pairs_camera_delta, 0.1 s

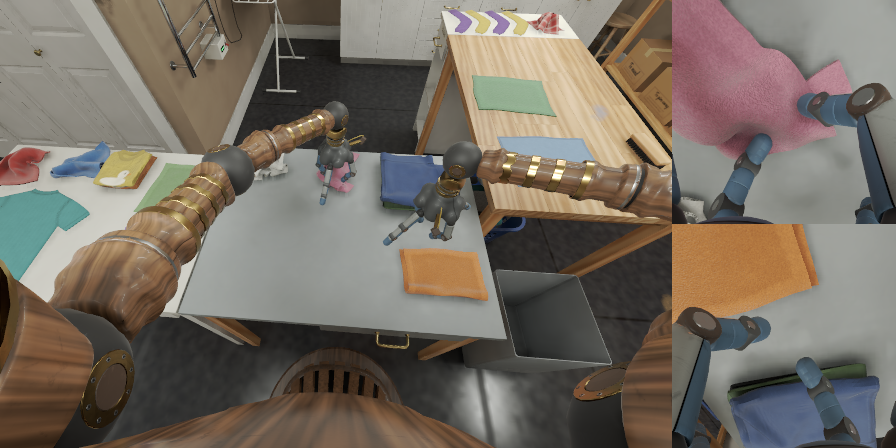R 281 7 855, 0 53 85, -43 -77 48, 42, tips 0 -31 179, 146 0 158, 0 31 179, -146 0 157. L -1 -188 1098, 0 52 85, 94 29 -18, 42, tips 0 31 179, 143 0 160, 0 -31 179, -144 0 159. Base. Head 5 58. Camera 1671, 0 -52 -85

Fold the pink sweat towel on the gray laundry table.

R: position x=+0 y=+0 z=+0 rotation rx=+0.0 ry=+0.1 rz=+0.0 index index_x=+0 index_y=+0 index_z=+0 middle middle_x=+0 middle_y=+0 middle_z=+0 ring ring_x=+0 ring_y=+0 ring_z=+0 | L: position x=-2 y=+13 z=-8 rotation rx=-0.1 ry=+0.1 rz=+0.0 grip=+1 thumb thumb_x=+0 thumb_y=+0 thumb_z=+0 index index_x=+3 index_y=+0 index_z=-3 middle middle_x=+0 middle_y=+0 middle_z=+0 ring ring_x=-2 ring_y=+0 ring_z=-2 | base forward=+0 left=+0 turn_left=+0.0 | head pan=-0.1 tilt=+0.0
